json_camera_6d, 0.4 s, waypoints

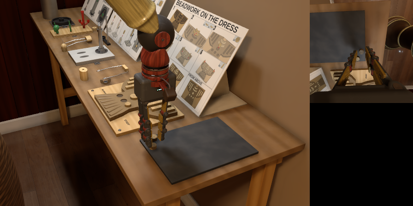R -2 84 872, -2 85 52, -90 22 -39, 29. Camera 579, 0 -86 -52
{"arm": {"position": [-0.002, 0.084, 0.872], "rotation": [0.443, 0.476, -0.760, -0.896, 0.219, -0.385], "gripper": 0.029}}

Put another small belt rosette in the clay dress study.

{"arm": {"position": [-0.003, 0.085, 0.874], "rotation": [0.443, 0.471, -0.762, -0.896, 0.221, -0.385], "gripper": 0.029}}
